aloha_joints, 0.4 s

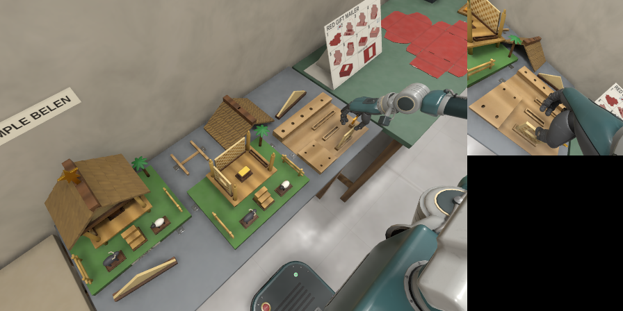R joints 68 110 -92 110 95 -30 -8, 365 -492 148, 0 0 -100, 100 8 0, 30, tips 14 24 124, 24 69 125, 6 69 126, -10 40 66, -22 39 59. Torso joints 740. Base. Camera 213 198 897, 39 -33 -86, -67 -74 -2
[1.186, 1.923, -1.598, 1.925, 1.649, -0.518, -0.139, 0.31, 0.014, 0.024, 0.124, 0.024, 0.069, 0.125, 0.006, 0.069, 0.126, -0.010, 0.040, 0.066, -0.022, 0.039, 0.059, 0.740, 0.000, 0.000, 0.000]

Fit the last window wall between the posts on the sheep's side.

[1.154, 1.906, -1.669, 1.853, 1.645, -0.416, -0.115, 0.31, 0.014, 0.024, 0.124, 0.024, 0.069, 0.125, 0.006, 0.069, 0.125, -0.010, 0.040, 0.065, -0.021, 0.039, 0.059, 0.740, 0.000, 0.000, 0.000]
